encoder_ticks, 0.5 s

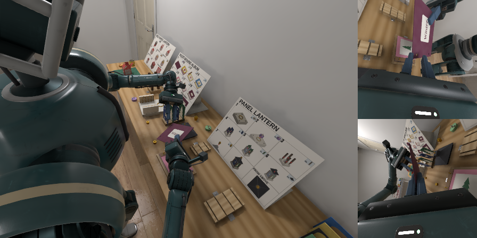R joints 15 29 -52 124 49 -30 -139, 351 76 216, 33 92 -20, 45 -34 -83, 2. L joints 21 55 -22 100 -65 90 -58, 373 219 202, -22 -81 -54, -95 4 32, 22. Torso joints 472. Base. Camera 164 -336 714, 31 69 -66, 93 -35 7
2224,2382,1461,3461,2602,1704,468,2,2288,2668,1803,3183,1308,3074,1393,22,472,0,0,2048

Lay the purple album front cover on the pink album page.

2087,2404,1475,3380,2630,1888,509,0,2243,2692,1729,3339,1044,2933,1484,22,472,0,0,2048
